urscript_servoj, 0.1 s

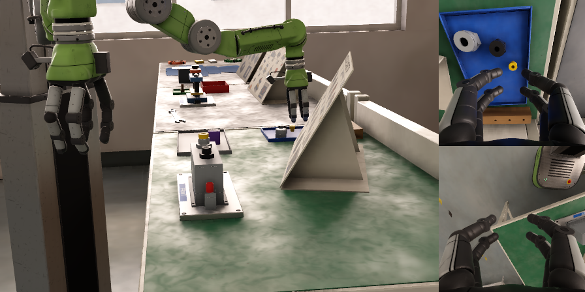R joints 49 -37 96 51 123 145 -23, 316 -469 207, 0 0 -100, -11 99 0, 52, tips 18 -34 147, 18 34 146, -18 34 147, -18 -33 146. L joints 48 -1 47 49 38 -112 -79, 401 537 54, 6 3 -100, -38 93 0, 31, tips 18 23 146, 18 -24 147, -18 -23 147, -18 23 146. Torso joints 787. Base. Camera 843 -1201 412, -37 90 -24, 93 37 -3
servoj([0.8605, -0.6411, 1.6806, 0.8961, 2.1421, 2.5228, -0.4044]) # right
rq_move(150) # right
set_thumb([0.018, -0.034, 0.147]) # right
set_index([0.018, 0.034, 0.146]) # right
set_middle([-0.018, 0.034, 0.147]) # right
set_ring([-0.018, -0.033, 0.146]) # right
servoj([0.8306, -0.0149, 0.8202, 0.8535, 0.6648, -1.9476, -1.3774]) # left
rq_move(192) # left
set_thumb([0.018, 0.023, 0.146]) # left
set_index([0.018, -0.024, 0.147]) # left
set_middle([-0.018, -0.023, 0.147]) # left
set_ring([-0.018, 0.023, 0.146]) # left
set_torso([0.787])
set_base([0.000, 0.000, 0.0000])

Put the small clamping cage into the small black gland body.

set_index([0.018, 0.034, 0.147]) # right
set_ring([-0.018, -0.034, 0.146]) # right
servoj([0.8295, -0.0139, 0.8160, 0.8526, 0.6620, -1.9416, -1.3797]) # left
set_middle([-0.018, -0.023, 0.146]) # left
set_ring([-0.018, 0.023, 0.147]) # left
set_base([0.000, 0.000, 0.0004])
